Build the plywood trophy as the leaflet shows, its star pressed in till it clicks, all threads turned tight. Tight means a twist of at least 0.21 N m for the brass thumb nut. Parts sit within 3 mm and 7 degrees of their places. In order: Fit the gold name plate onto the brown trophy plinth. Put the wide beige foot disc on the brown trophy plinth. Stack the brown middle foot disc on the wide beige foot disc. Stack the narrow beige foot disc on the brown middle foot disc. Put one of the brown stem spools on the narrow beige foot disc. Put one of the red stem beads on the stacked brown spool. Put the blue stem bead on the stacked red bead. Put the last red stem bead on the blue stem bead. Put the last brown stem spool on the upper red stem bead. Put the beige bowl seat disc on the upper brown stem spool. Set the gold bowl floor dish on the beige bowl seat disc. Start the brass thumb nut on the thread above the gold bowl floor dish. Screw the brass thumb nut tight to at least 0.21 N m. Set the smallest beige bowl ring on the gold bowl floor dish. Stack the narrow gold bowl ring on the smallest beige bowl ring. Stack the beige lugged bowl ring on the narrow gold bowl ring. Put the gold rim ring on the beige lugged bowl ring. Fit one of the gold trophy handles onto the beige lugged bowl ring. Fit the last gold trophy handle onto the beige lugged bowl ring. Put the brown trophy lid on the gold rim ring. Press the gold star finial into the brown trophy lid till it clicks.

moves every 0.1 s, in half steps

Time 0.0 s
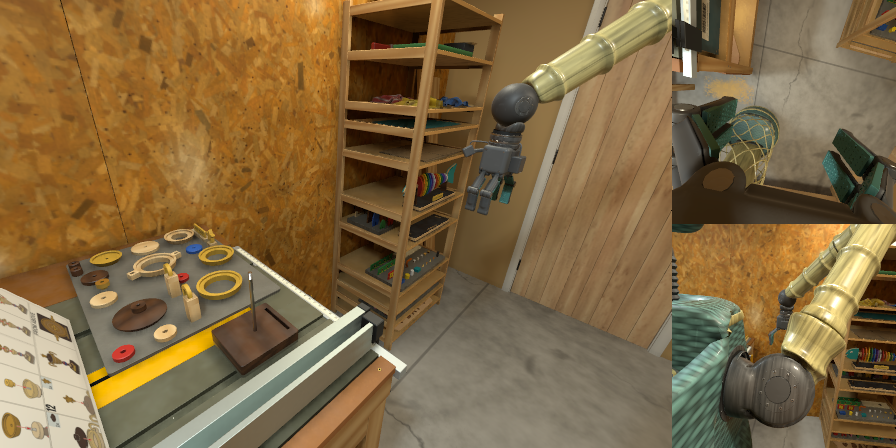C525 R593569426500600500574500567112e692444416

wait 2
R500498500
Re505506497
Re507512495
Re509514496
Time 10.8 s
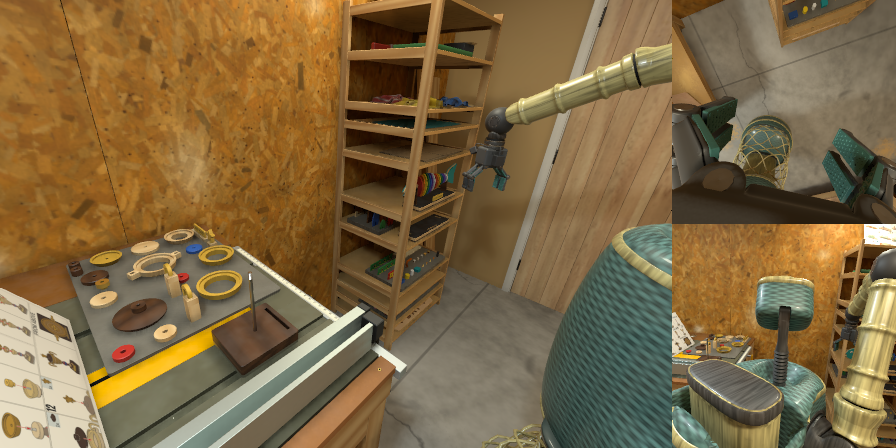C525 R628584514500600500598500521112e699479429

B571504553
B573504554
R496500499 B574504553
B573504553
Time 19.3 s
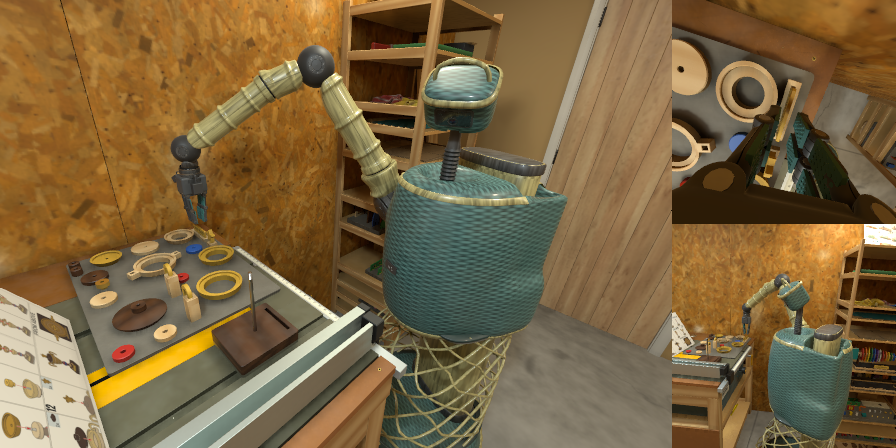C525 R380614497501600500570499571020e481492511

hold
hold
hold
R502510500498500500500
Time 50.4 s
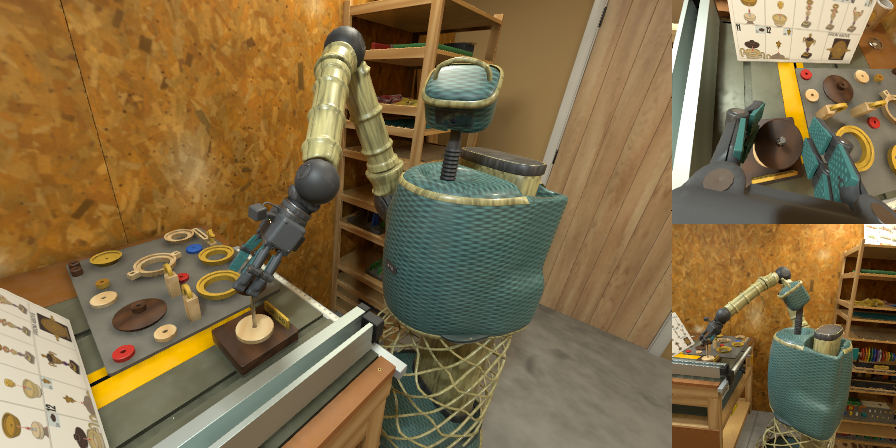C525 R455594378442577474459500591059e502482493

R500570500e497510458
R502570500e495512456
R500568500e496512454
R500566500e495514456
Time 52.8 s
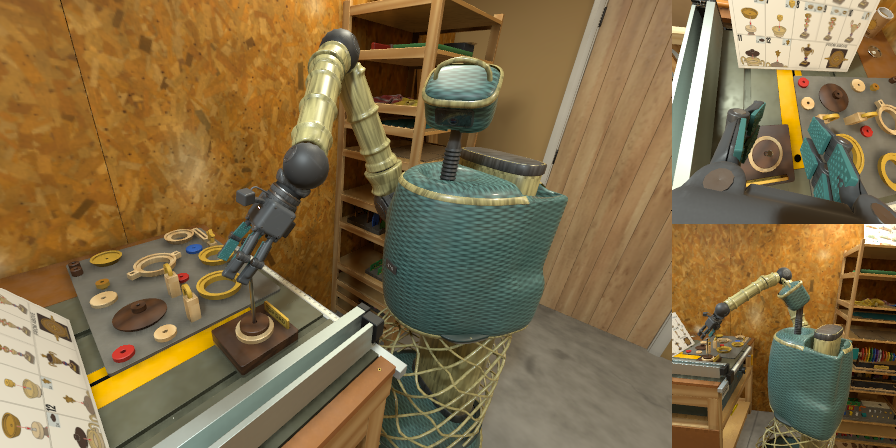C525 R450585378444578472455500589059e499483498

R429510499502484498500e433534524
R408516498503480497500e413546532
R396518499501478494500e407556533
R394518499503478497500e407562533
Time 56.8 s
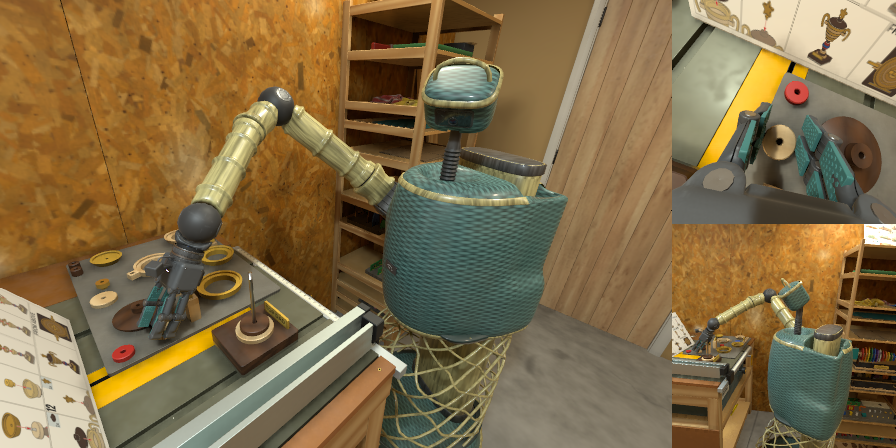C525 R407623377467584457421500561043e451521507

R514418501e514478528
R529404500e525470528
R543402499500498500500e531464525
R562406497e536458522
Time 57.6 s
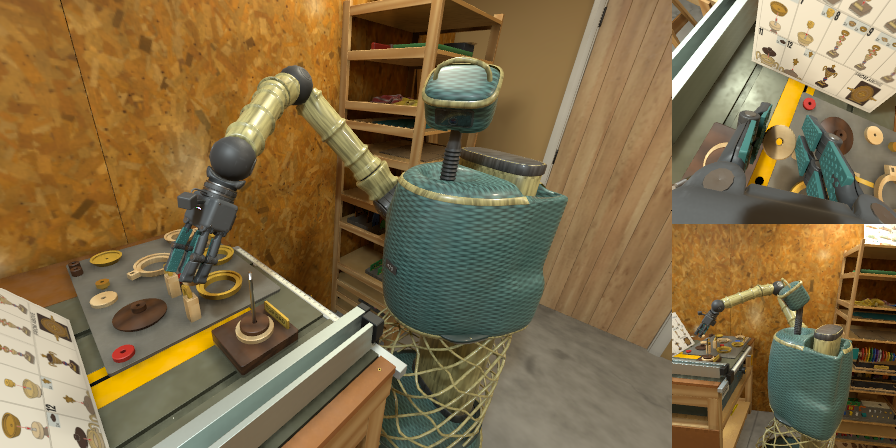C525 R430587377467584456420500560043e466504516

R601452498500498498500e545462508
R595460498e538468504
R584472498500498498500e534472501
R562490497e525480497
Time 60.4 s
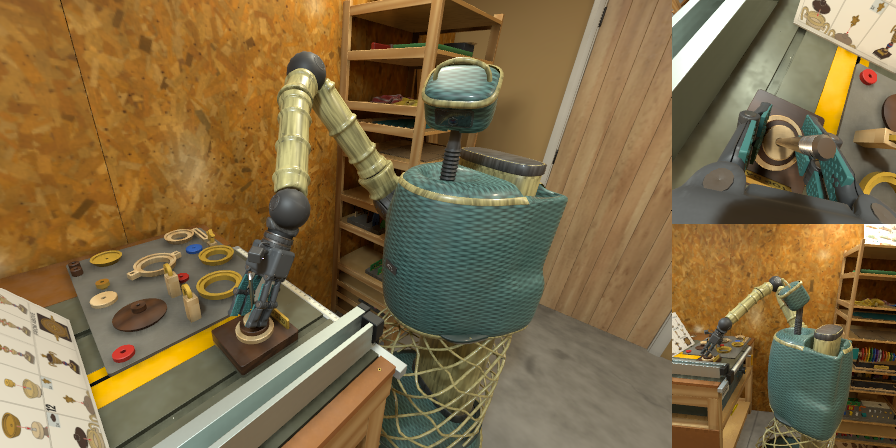C525 R456614376468584456419500559043e475497501

hold
R500500500
hold
hold
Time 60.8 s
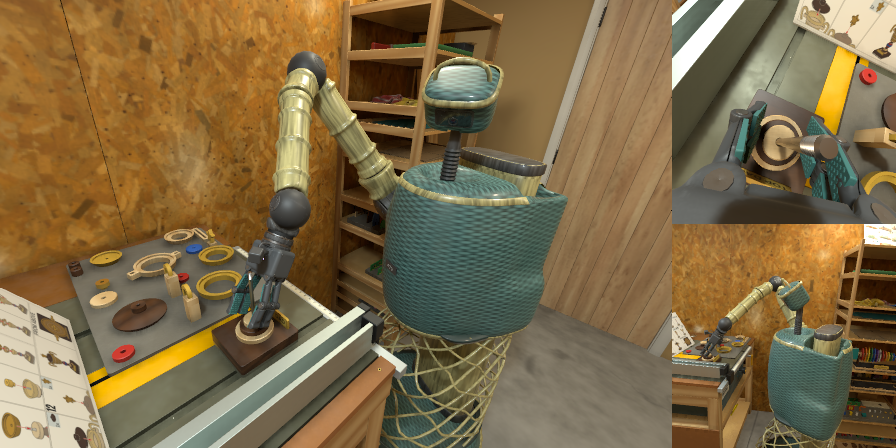C525 R456614376468584456419499559055e475497501

R502488502
R505472507
R511446515e505492542
R515424524
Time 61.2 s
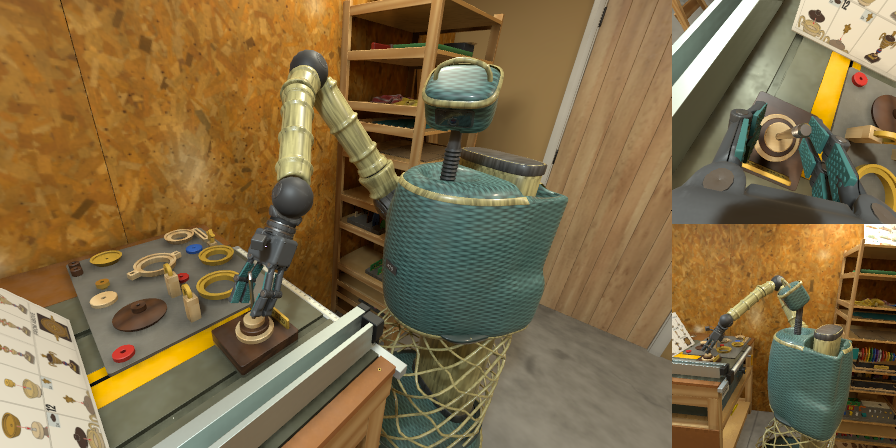C525 R457606379467584456419499559055e476496505

R513408532
R513400536e513492579
R506400536e509500580
R493406539500502498485e508502575
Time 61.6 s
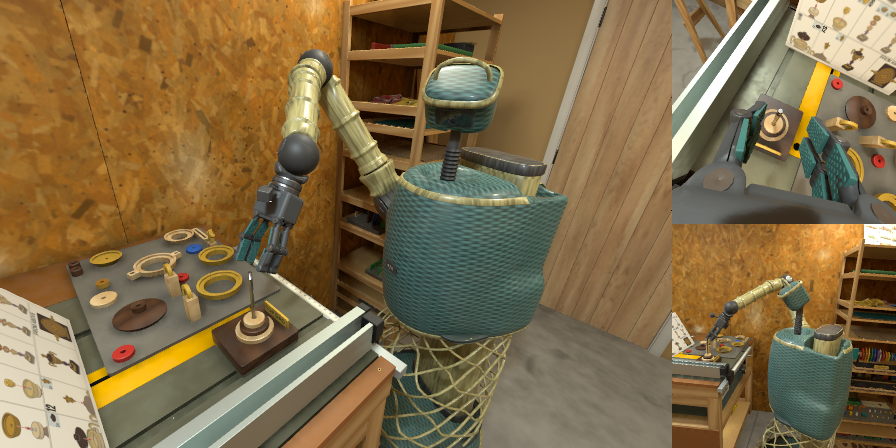C525 R459585387467584456419499559055e480494522

R473428539500504498500e503506562
R451458536502508500500e496510544
R425492533502514500500e490512526
R407514531500520500500e487512512
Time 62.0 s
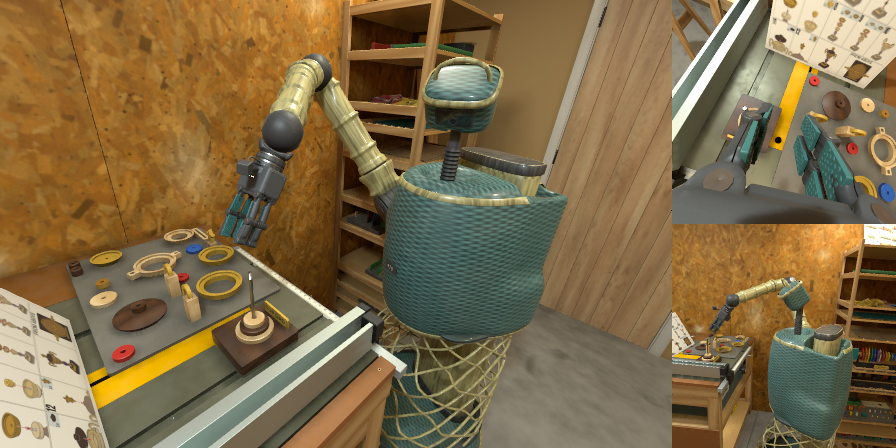C525 R447577395465584460424499565040e479496533

R401524531500524500500e487510505
R399524533500524500500e488508499
R398524535500526502500e487508495
R399524533500526502500e485510493
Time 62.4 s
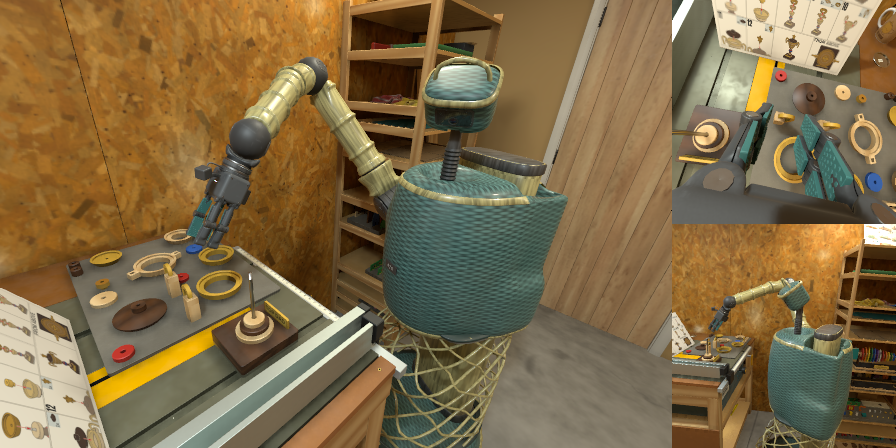C525 R425583402458584466437500578040e476498533

R399524533500526502500e484510488
R399524533502526500500e483510486
R398522535502526500500e481512484
R399524533500526502500e480514481
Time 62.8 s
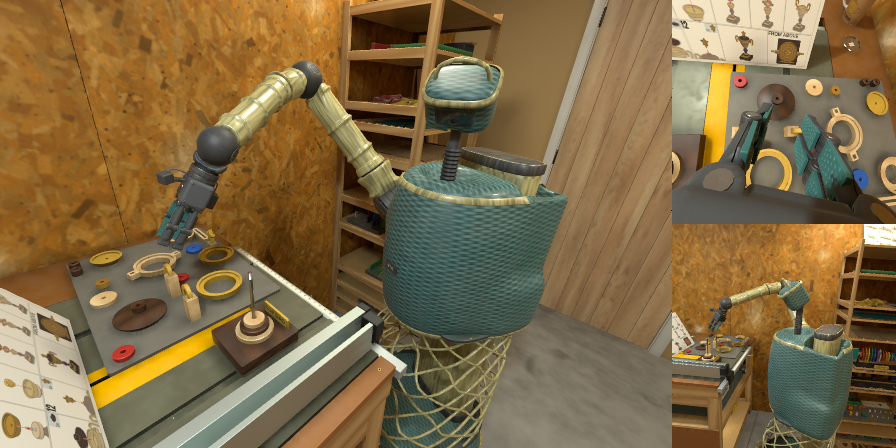C525 R405587409453585474451499587040e471501531

R397524532500526502500e478516479
R399524533500526502500e477518476
R399524533500524502500e475520474
R399522533500524502500e474520472
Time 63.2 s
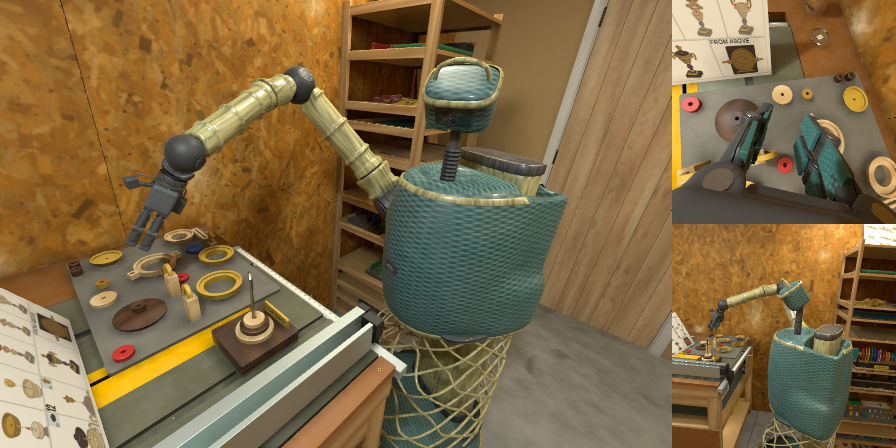C525 R383593416449585483468500595040e466506527

R399524533502526502500e470524469
R399524533502526502500e469528466
R399526533500526502500e467532466
R399524533500524502500e467534464
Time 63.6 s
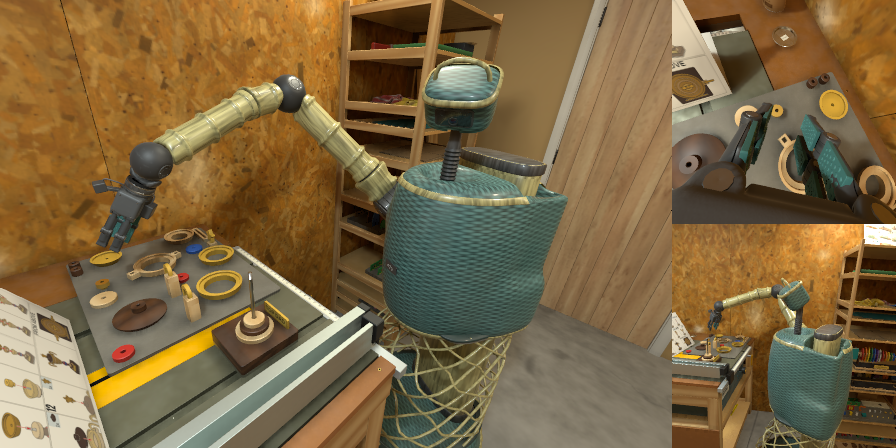C525 R361598424447585493486499599040e459512521

R399522533502524502500e465538462
R399522533502526502500e464542459
R399524531500526502500e462546459
R399524531500526502500e460552456
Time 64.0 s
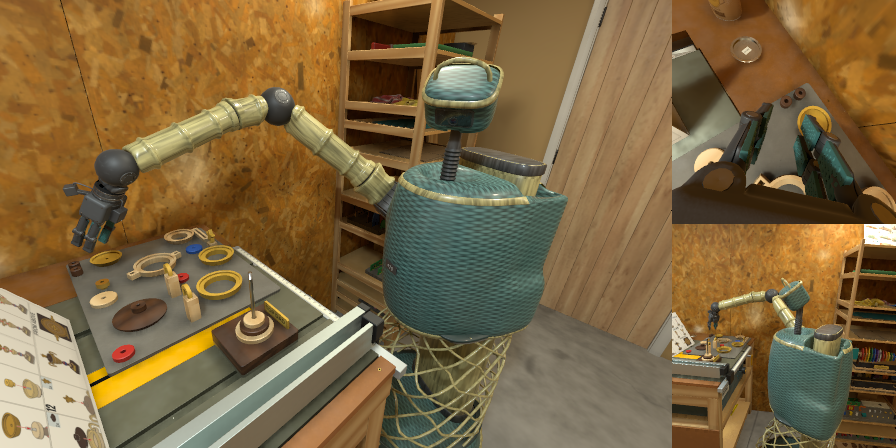C525 R336604432447585505508499600040e450522512

R399524533500524502500e461558454
R401526531502522502500e461566454
R410530527502516502500
R423534522500510502500
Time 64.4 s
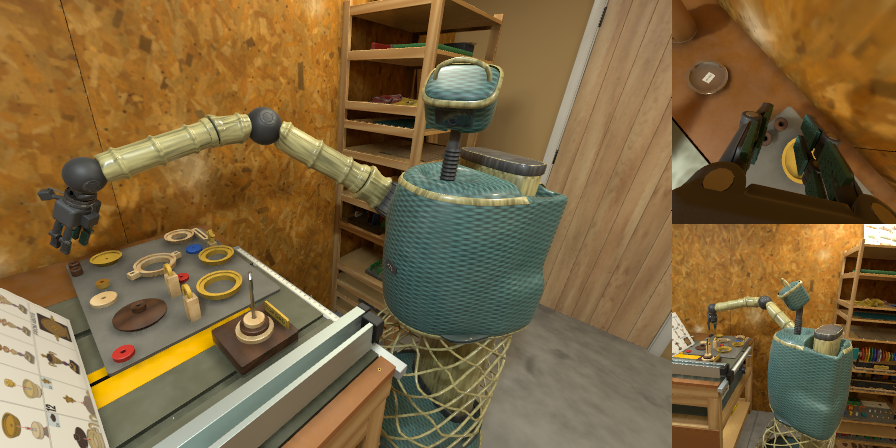C525 R316611439448585513522498598040e441536503

R452532514
R478526505501502504500
R494514501
hold
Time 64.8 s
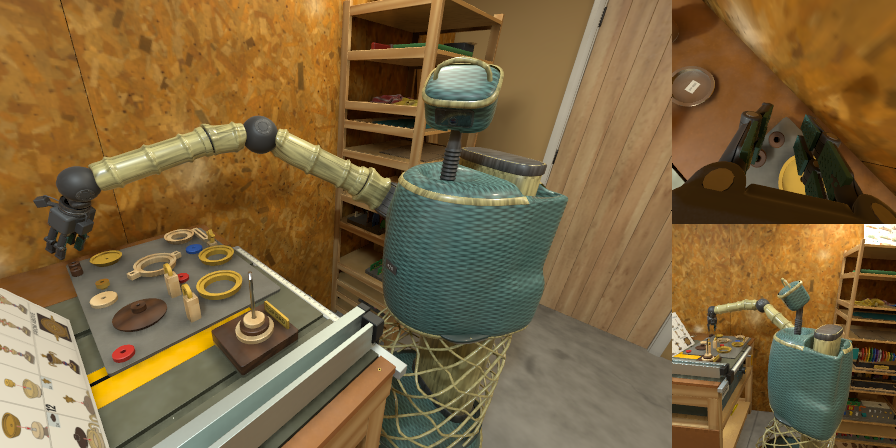C525 R311615441448584514523498597040e438542500

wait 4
R502498498
hold
hold
R500498498
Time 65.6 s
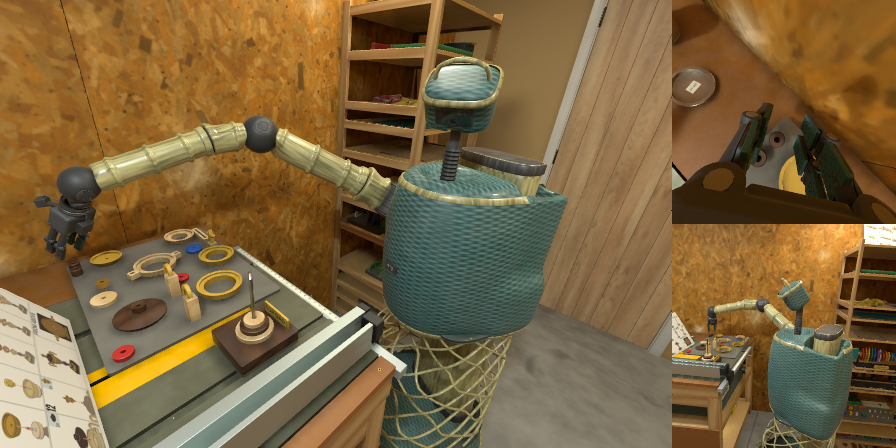C525 R311615440447584514523499597040e438542500

hold
hold
R500512500
R500524498498500500500
R500538498
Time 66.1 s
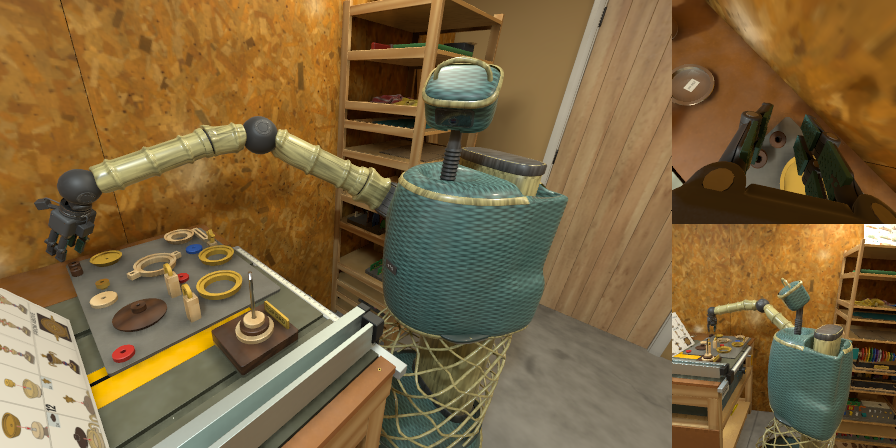C525 R311617440447584514523499597040e438543500

R500540500
R502532498e493514503
R502518498
R500508500
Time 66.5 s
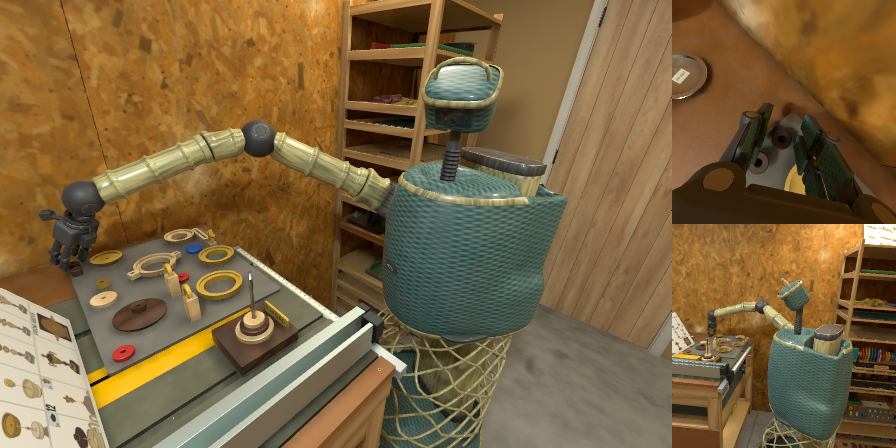C525 R311625440447584513523499597040e437546500

hold
hold
R502498500500500500460
hold
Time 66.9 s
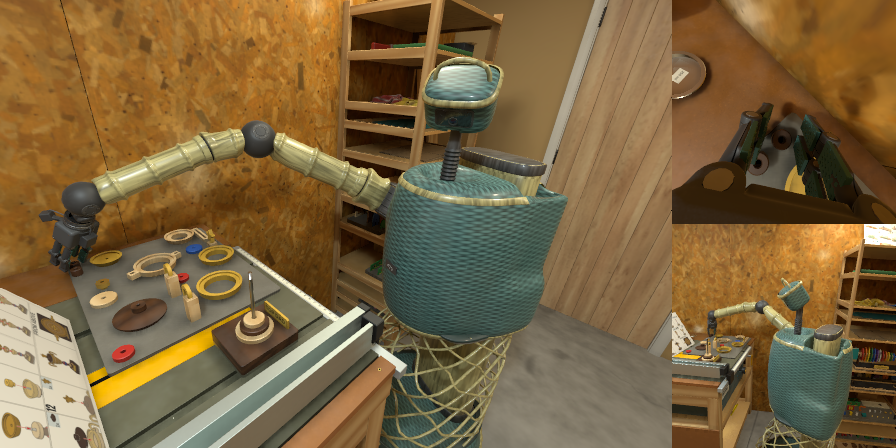C525 R311625440447584513523499597040e437546500

hold
hold
hold
hold
R500486498
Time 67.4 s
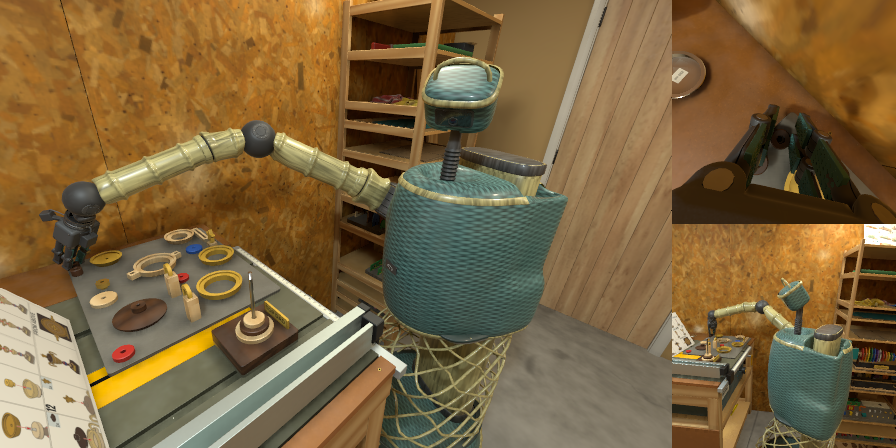C525 R311625440447584513523499597025e437546500

R502468498
R513442495500498500500
R529424488500496500500
R557426476500494500500e530440521
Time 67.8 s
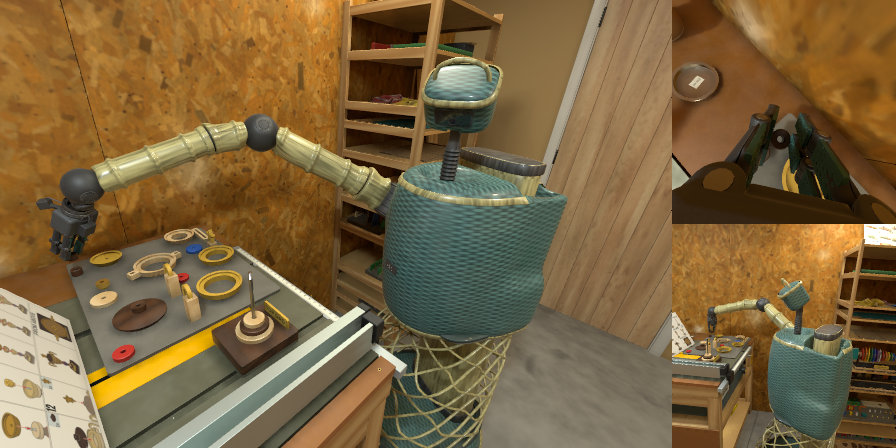C525 R314614439447584512522500598025e440539501

R582446463500490498500e535434526
R595462458500488498500e540432525
R602470457500486498500e542436524
R602474457500486498500e540442521
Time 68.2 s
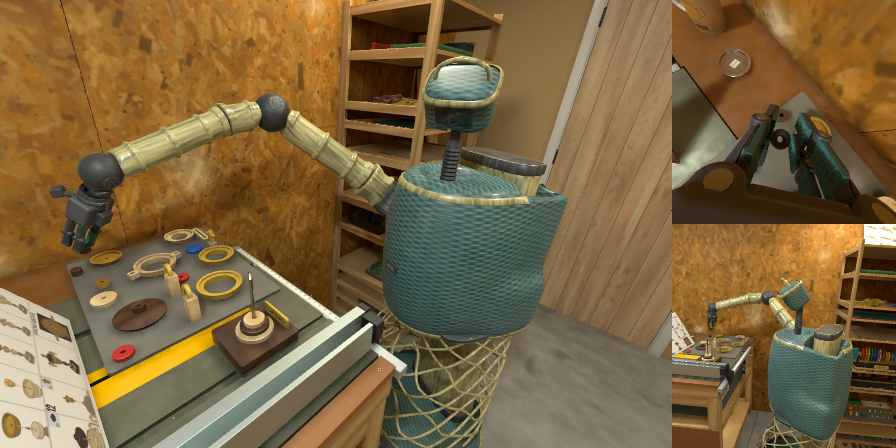C525 R333604430446584508513499599025e449524507

R602474457500486498500e539448519
R600476457500486498500e539450517
R602476457500486498500e540454513
R602474455498486498500e541456511
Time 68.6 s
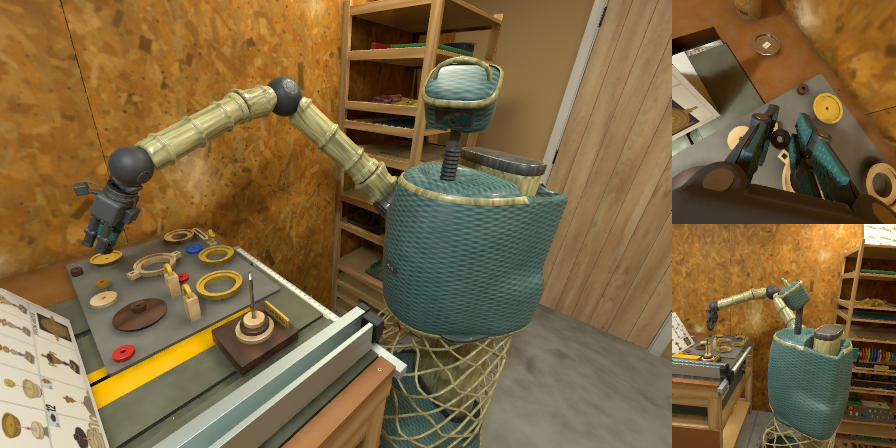C525 R355599421446584502502499600025e458513510

R602474457498486498500e539460509
R602474457500486498500e539460507
R602474457500486498500e538464504
R602474455500486498500e536466502
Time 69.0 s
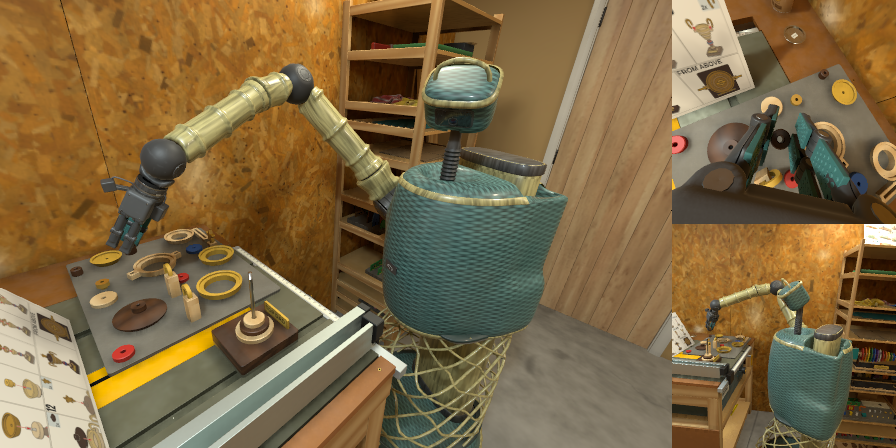C525 R374594413446584497493500600025e467504511

R600474455500486500500e534468501
R600474455500486500500e535470500
R602476455498486498500e535472498
R602474457498486498500e535474498
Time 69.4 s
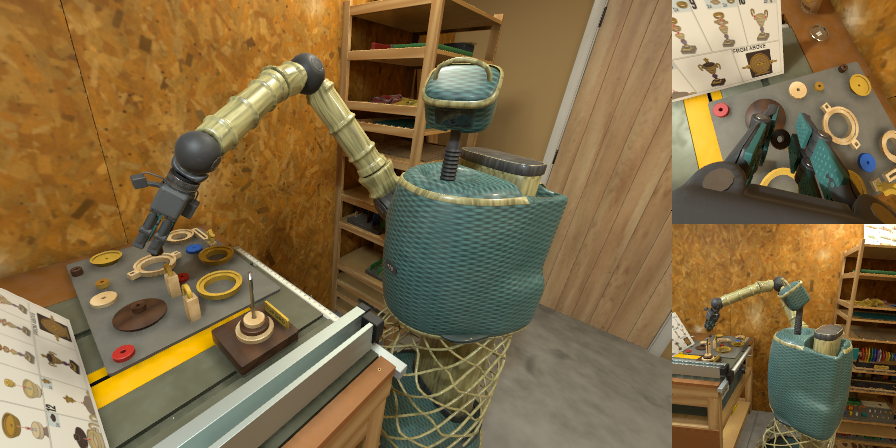C525 R399587402447584490482500598025e475497511

R602474457500486498500e536474496
R600474457500486498500e532476493
R600474455500486498500e533478491
R602474457500486498500e533480491
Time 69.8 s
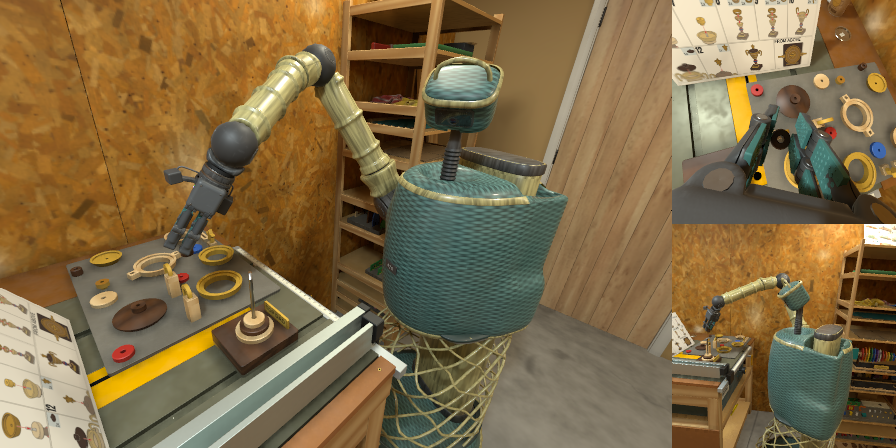C525 R421581393448584485471500596025e483491510

R600474457500486500500e533480489
R600474455498486500500e532480487
R600476455498488498500e532482485
R595484460500492498500e531484478
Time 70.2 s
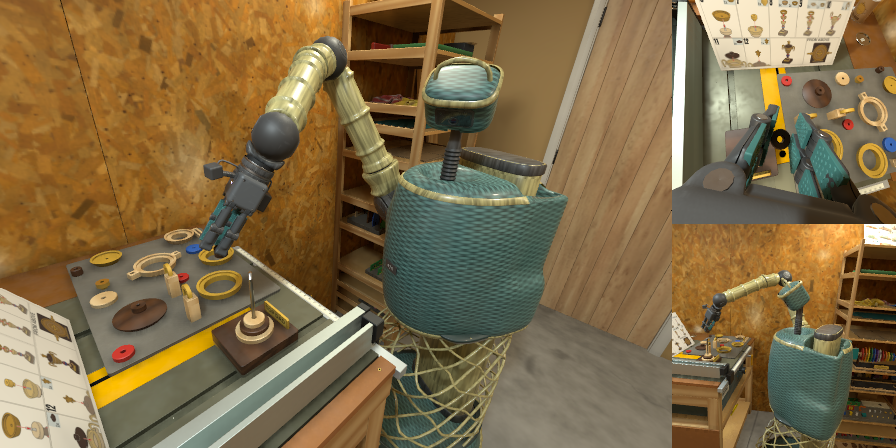C525 R443576383450584479462500593025e491486507

R583494465500494498500
R555506475
R525518487
R507516495
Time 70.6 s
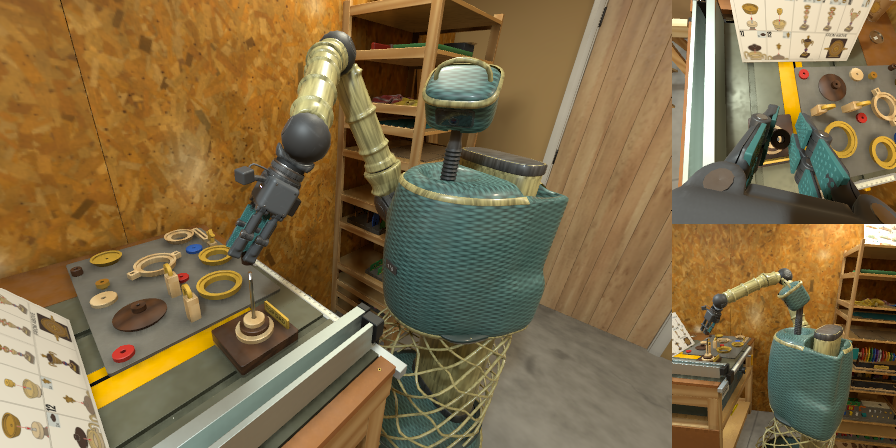C525 R456576378451584478460500592025e496484502

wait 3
R500500500
hold
hold
R500502500
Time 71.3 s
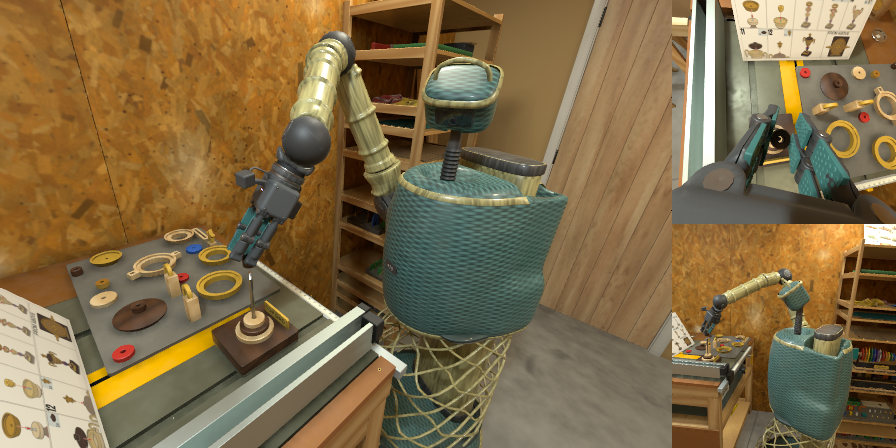C525 R456577378451585478460501592025e496484502

hold
R500500500
hold
R500502500500498502500
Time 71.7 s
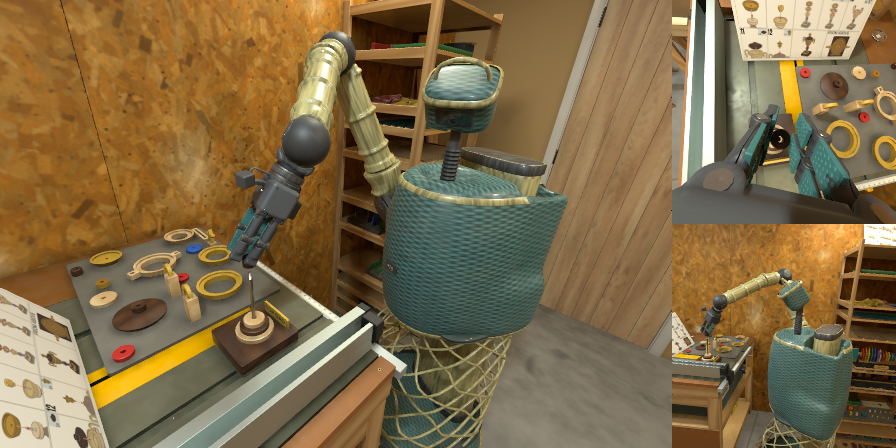C525 R456577378451584478460501591025e496484502

R500510502
R500516502
R500516500
R500516500e495502495
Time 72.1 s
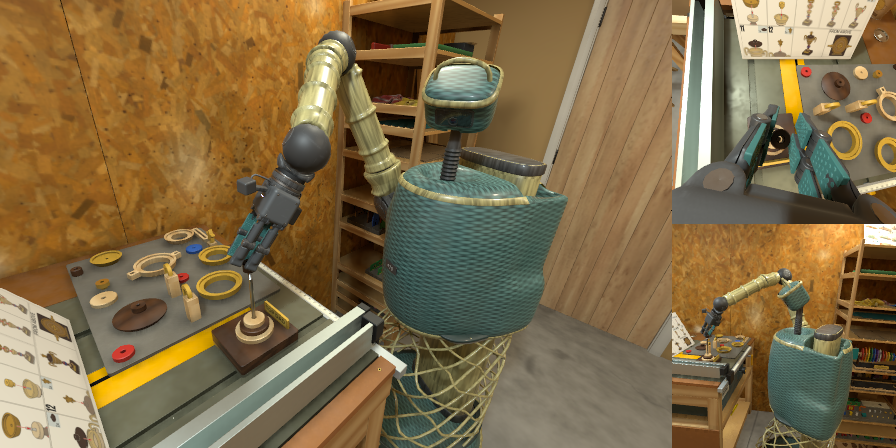C525 R456581378451584478459500591025e496484501

R500516500e495502495
R500524500e498502491
R500536500e497504485
R500550498e497506477
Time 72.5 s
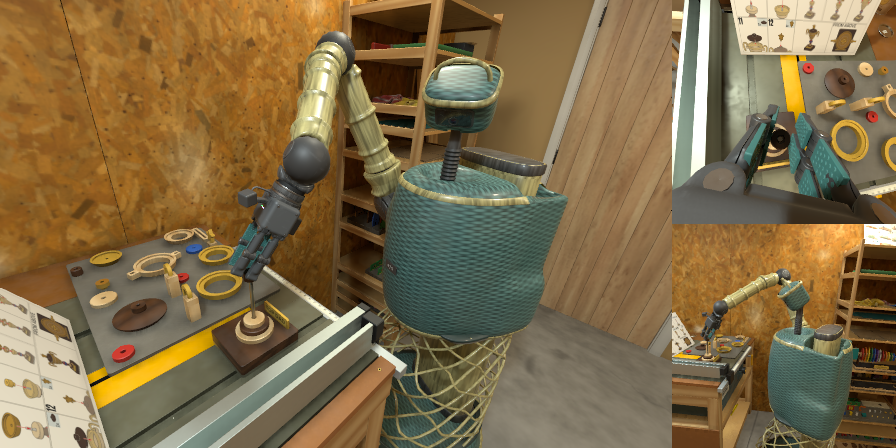C525 R456587378451584478459500591025e496485499

R500560500e496506471
R500564500e497506469
R502564500e495508466
R502560500e495508466
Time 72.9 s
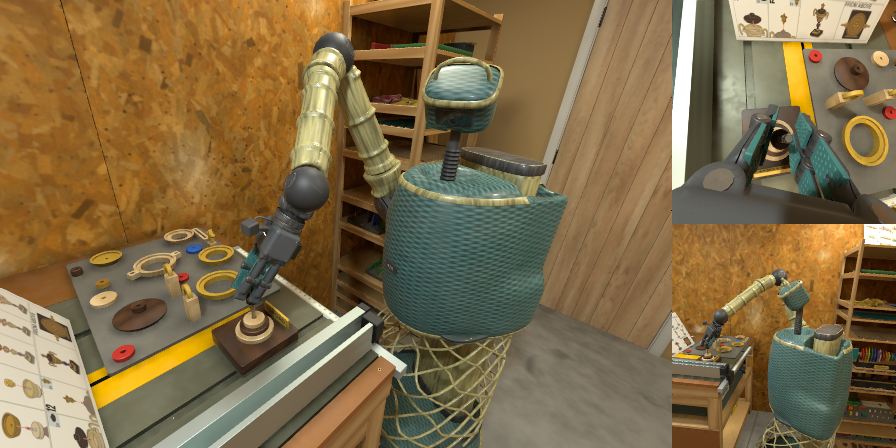C525 R456601378451584478459500591025e495486492

R500556500e497508469
R500544500e498508473
R502528500e498506483
R502514500
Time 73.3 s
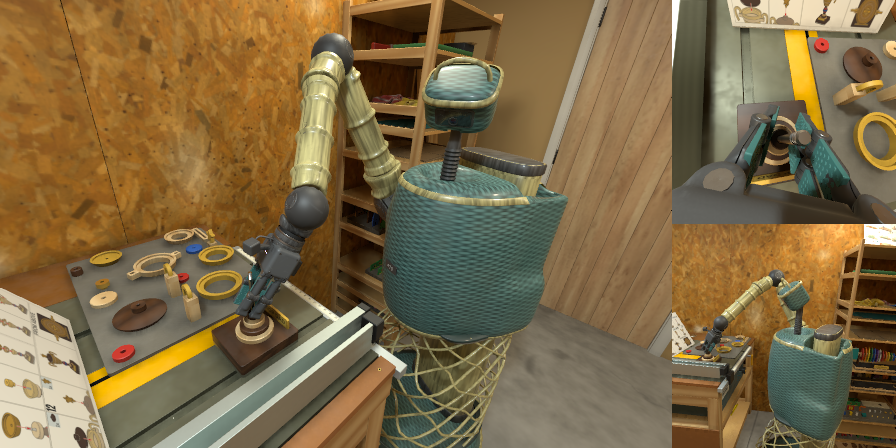C525 R456609378451584478459500591025e494487486

hold
R500500500500500500512
hold
hold
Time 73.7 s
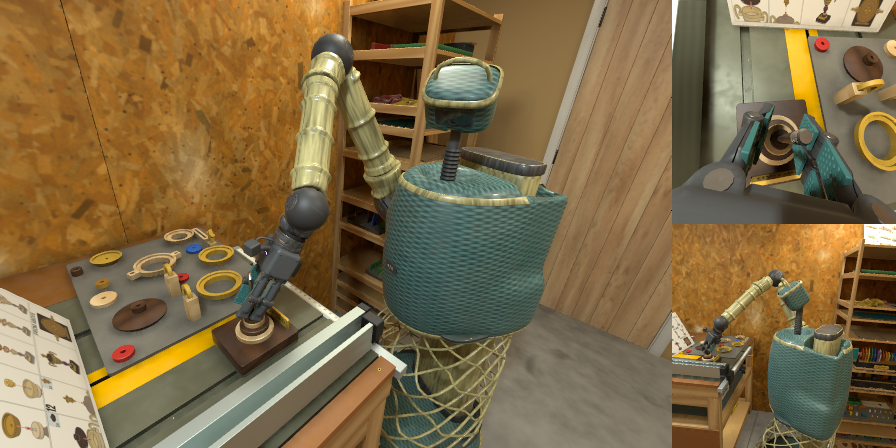C525 R456610378451584478459500591037e494488486

hold
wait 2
R500486500
R498470500
R490446498e495496530
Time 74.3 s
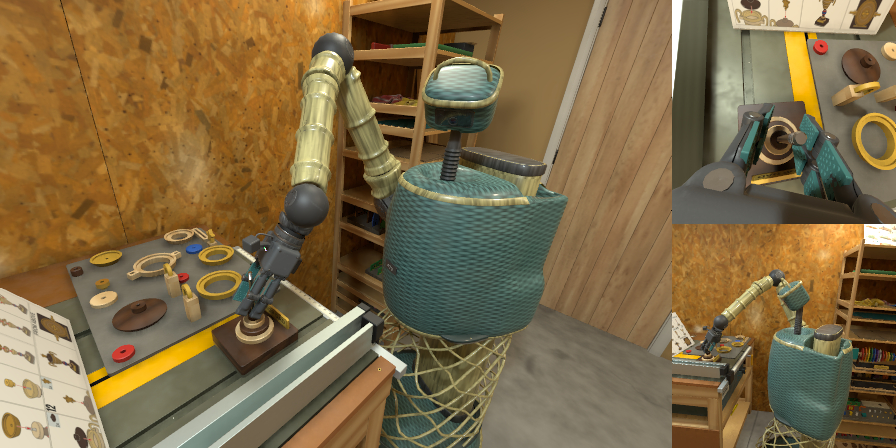C525 R456607378451584477459500591037e494487488

R475430494e487500538
R447430488e472510533
R422446481500498500515e459520520
R403476476500492500500e443534510
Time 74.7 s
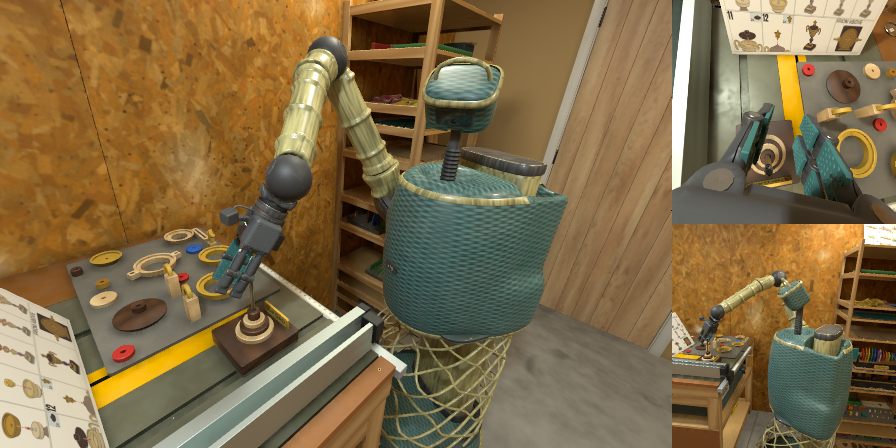C525 R445593375451584477458500591038e489489494

R397502475500486500500e432544503
R397520475500482502500e429550499
R399528476500482502500e429554497
R403536476500482502500e429560495
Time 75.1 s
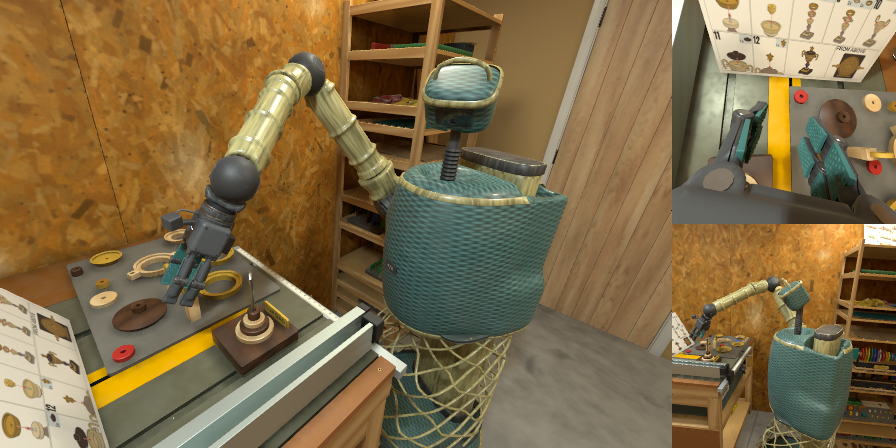C525 R423596370454585472448500585052e473500494

R403540476500482502500e432564493
R405546477500482502500e432566491
R409552478500482502500e435570490
R420558480498484502500e443566489
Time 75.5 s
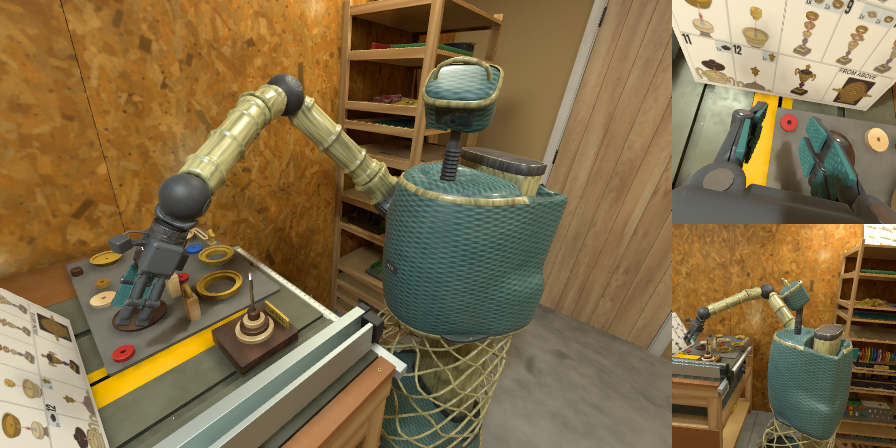C525 R402605365458585467437499578052e458515493

R438558484498488502500e456558488
R463546490500492502500e472538490
R487534495e488520491
R498518498
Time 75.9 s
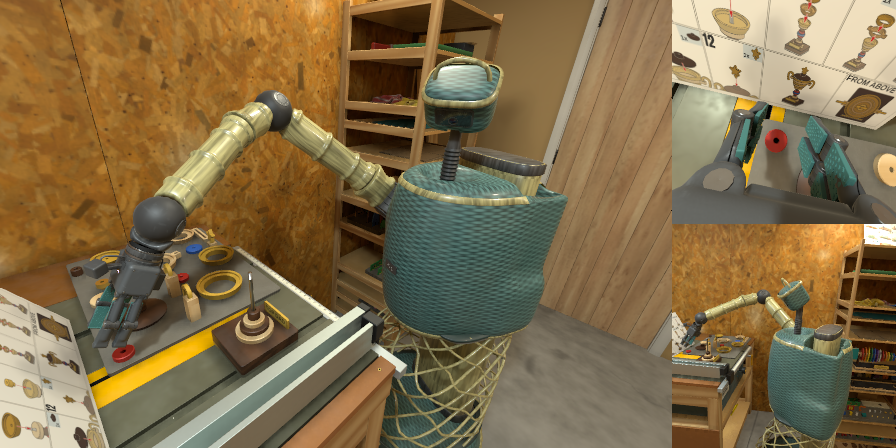C525 R393616363460584464432499574052e451524491

hold
hold
hold
hold
R500512498
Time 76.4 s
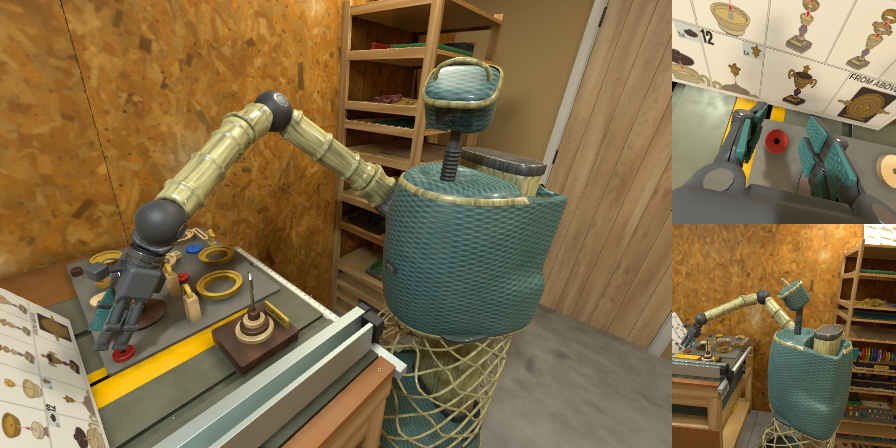C525 R393616363460584464432499574052e451524490

R500524498498500500500
R500536498
R500540500
R502534500e493512492
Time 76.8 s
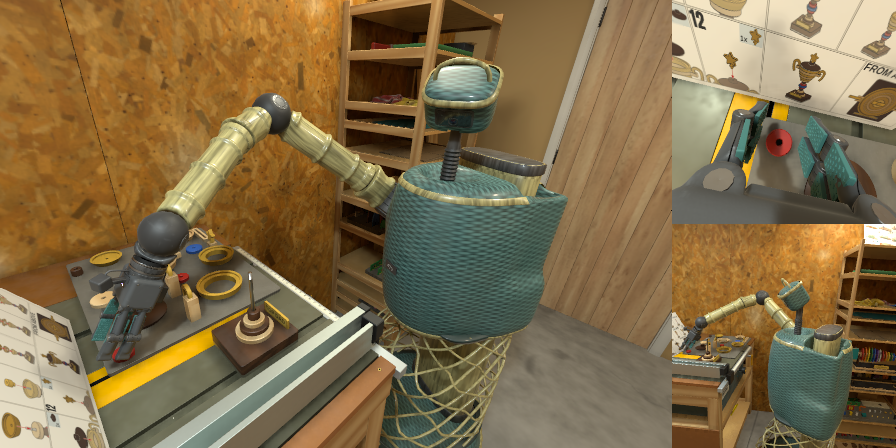C525 R393623363460584463432500574052e450526488

R502520500
R500508500
hold
hold
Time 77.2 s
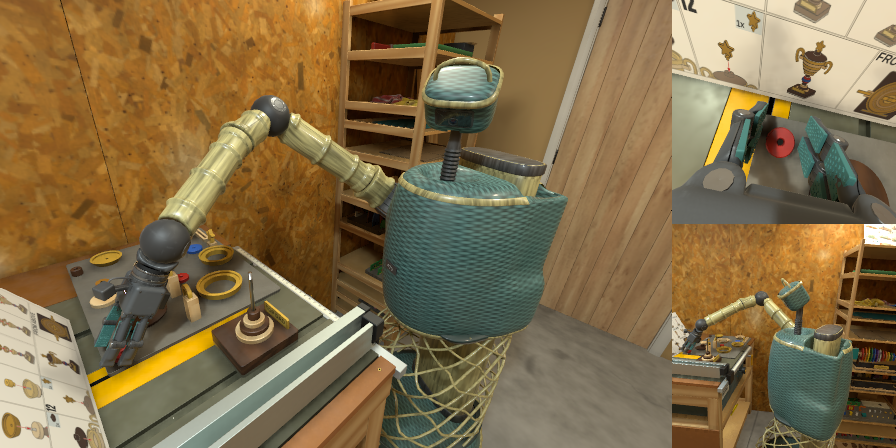C525 R393626363460584463432500574052e450527488

R500498500500500500460
R500498500500500500460
R500498500500500500460
R500500500500500500464
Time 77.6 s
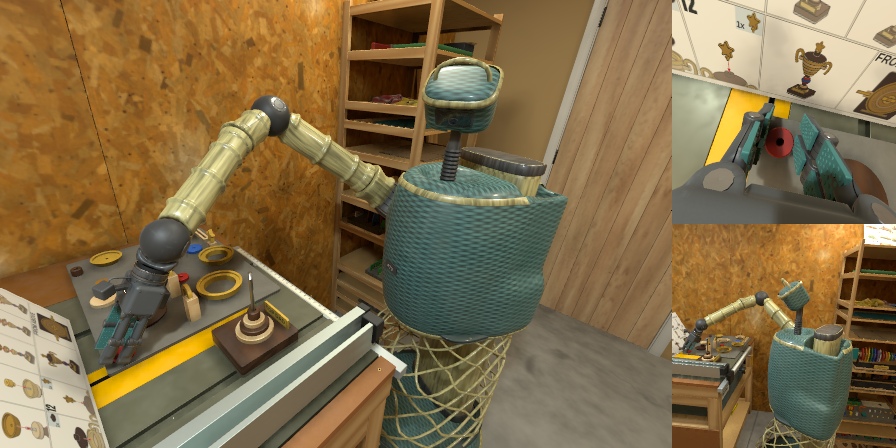C525 R393626363460584463432500574036e450527488

hold
hold
R502486498
R504470499
